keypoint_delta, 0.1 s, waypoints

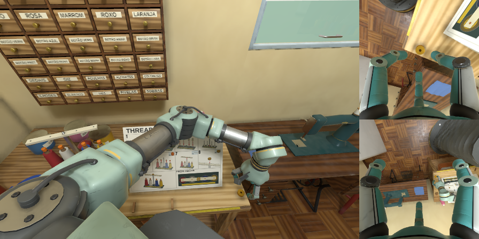R 453 131 -20, 0 100 0, -82 0 57, 142, tips 0 -82 147, 71 41 147, -71 41 147. L 270 600 290, 0 100 -1, -86 0 51, 58, tips 0 37 147, 32 -18 146, -32 -19 147. Base. Camera 1535, 0 65 76, 100 0 0

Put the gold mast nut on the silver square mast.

R499500500501500501501500501m500500500 L499536500505500498497500502t500500500i499500500m500500500 B500500500
